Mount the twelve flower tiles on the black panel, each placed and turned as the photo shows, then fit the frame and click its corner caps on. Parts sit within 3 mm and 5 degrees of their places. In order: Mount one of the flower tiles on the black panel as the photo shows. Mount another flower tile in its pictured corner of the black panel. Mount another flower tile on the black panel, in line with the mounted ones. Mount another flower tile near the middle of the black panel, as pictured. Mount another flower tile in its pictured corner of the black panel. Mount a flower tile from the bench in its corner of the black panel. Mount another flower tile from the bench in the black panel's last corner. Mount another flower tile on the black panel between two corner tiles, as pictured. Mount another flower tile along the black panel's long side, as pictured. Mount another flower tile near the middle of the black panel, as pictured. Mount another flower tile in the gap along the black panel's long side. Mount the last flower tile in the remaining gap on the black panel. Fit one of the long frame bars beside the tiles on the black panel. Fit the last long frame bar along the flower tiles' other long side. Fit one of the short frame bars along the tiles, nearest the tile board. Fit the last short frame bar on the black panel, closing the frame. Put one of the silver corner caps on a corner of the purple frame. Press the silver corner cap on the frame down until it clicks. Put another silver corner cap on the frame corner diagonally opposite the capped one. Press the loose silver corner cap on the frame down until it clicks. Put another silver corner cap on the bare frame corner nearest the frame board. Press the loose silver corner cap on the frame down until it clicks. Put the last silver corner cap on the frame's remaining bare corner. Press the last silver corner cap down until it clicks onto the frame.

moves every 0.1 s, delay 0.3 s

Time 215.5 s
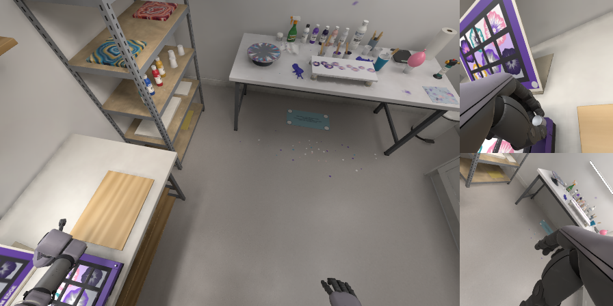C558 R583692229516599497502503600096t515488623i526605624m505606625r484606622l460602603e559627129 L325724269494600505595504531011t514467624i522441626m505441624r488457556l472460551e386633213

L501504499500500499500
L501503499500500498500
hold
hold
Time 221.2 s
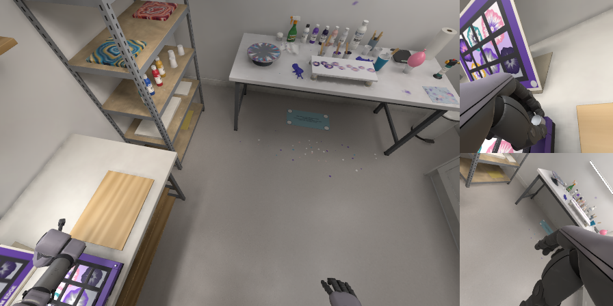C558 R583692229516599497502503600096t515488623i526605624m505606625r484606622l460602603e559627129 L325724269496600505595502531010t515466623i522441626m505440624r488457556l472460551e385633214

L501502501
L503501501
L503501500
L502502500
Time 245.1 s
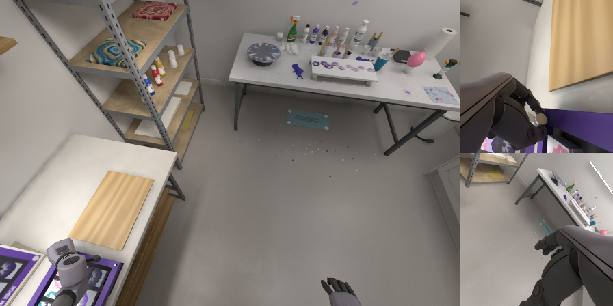C558 R583692229516599497502503600096t515488623i526605624m505606625r484606622l460602603e559627129 L330724266440577479550516415005t514468624i522440625m505456566r488459559l473461554e390635199

L500491500
L500489500t501495499m500501502
L499487500
L500485501
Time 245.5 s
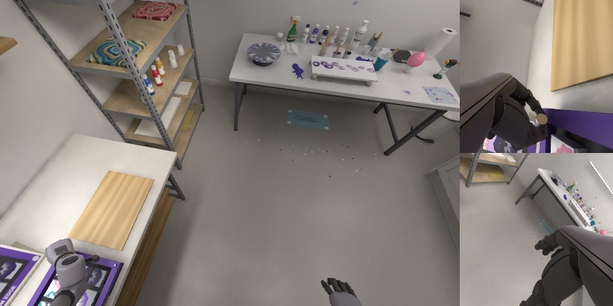C558 R583692229516599497502503600096t515488623i526605624m505606625r484606622l460602603e559627129 L330721266440577479550516415006t515469624i522439626m505456567r488459559l473461554e388633197

L500484500
L500488500
hold
hold
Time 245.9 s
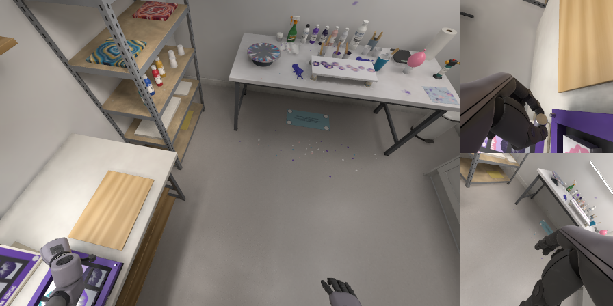C558 R583692229516599497502503600096t515488623i526605624m505606625r484606622l460602603e559627129 L330715266440577479550516415005t515469624i522439626m505457568r488459560l473461554e384629194

hold
hold
B501504507
B502514521
L499499500 B502527540
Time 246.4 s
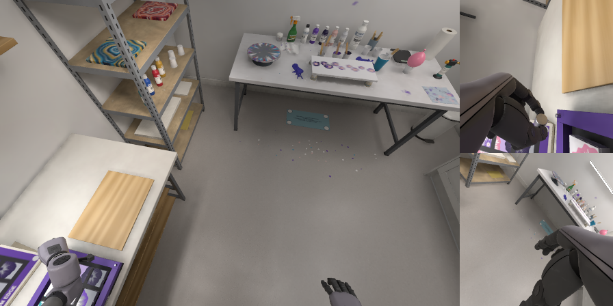C558 R583692229516599497502503600096t515488623i526605624m505606625r484606622l460602603e559627129 L330714266440577479550516415005t515469624i522439626m505457568r488459560l473461554e383628194

B503536554
B503541561
B503541561
B503536554
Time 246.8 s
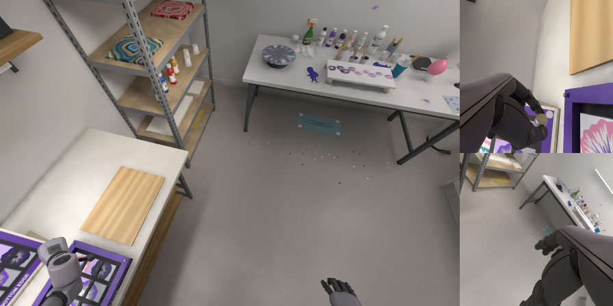C558 R574694235516599497498503600096t515488623i526605624m505606625r484606622l460602603e554629135 L319716261441577476554516417005t515469624i522439626m505457568r488459560l473461554e376630192

B503525539
B501512519
hold
hold
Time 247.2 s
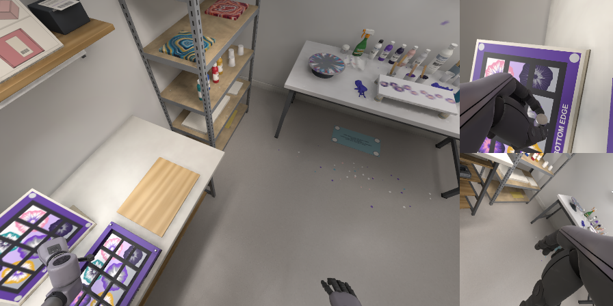C558 R576692231516599497501503600096t515488623i526605624m505606625r484606622l460602603e553627131 L323714265440577478551516416005t515469624i522439626m505457568r488459560l473461554e377628193

hold
hold
hold
L502500502501500498500
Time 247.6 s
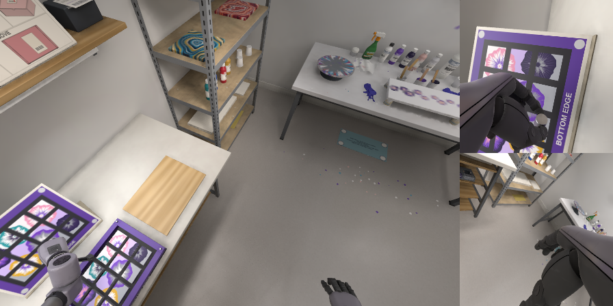C558 R585694230516599497502503600096t515488623i526605624m505606625r484606622l460602603e561630131 L332717266440577479551516415005t515469624i522439626m505457568r488459560l473461554e386630194

L506500506502500496500
L511499511503500493500
L515499516504501490500
L517499518505501488500
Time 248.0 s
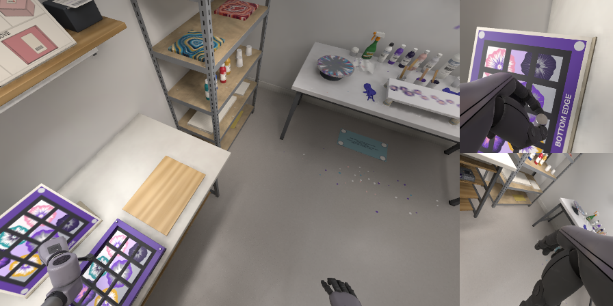C558 R585694230516599497502503600096t515488623i526605624m505606625r484606622l460602603e561630131 L333717267442579480551516416005t515469624i522439626m505457568r488459560l473461554e385630194

L519500520505500487500
L521500520506500486500
L520500521506500486500
L519500519505501487500
